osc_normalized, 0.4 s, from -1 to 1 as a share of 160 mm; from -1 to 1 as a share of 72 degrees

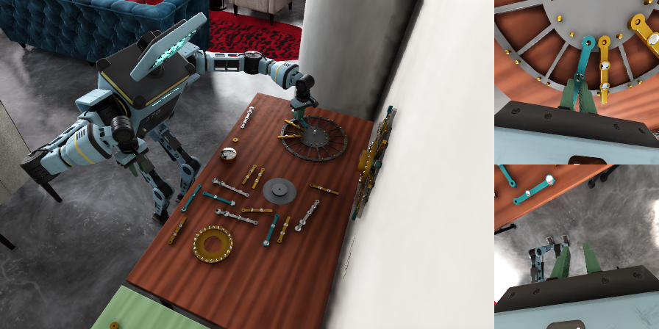R 356 -344 198, 1 0 -100, 0 -100 0, 26. L 627 477 34, 0 0 -100, -47 -88 0, 11. Base. Camera 1160 -760 1120, -39 55 -74, 82 58 0

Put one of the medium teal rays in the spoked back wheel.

[0.000, 0.000, 0.000, 0.000, 0.000, 0.000, 0.53, 0.003, -0.001, -0.062, 0.007, 0.001, 0.001, 1.00, 0.000, 0.000, 0.000]
